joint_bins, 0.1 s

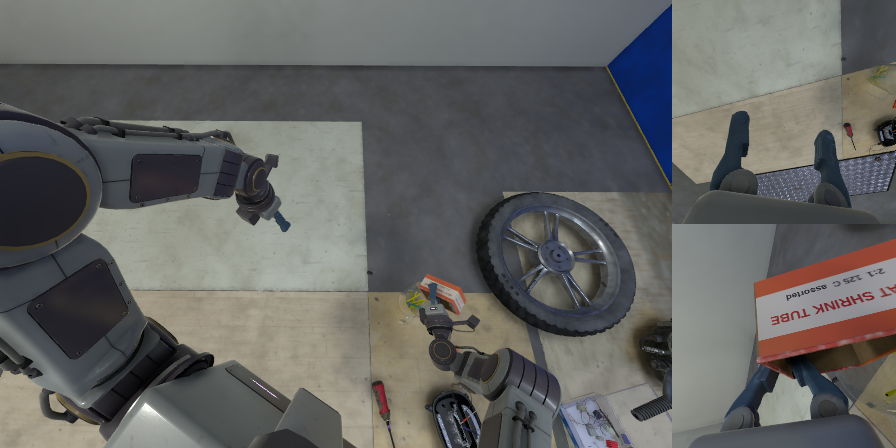R joints 70 8 -7 75 -69 59 -9, 433 -171 266, 86 36 -35, -6 -62 -79, 0. L joints 156 2 -10 127 -3 -29 -9, 324 269 503, 0 0 -100, 0 -100 0, 72. Torso joints 10. Base. Camera 208 28 1027, 31 18 -93, 50 -86 0

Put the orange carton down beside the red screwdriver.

134 130 118 138 121 113 128 2 128 128 128 128 128 128 128 255 128 128 128 128
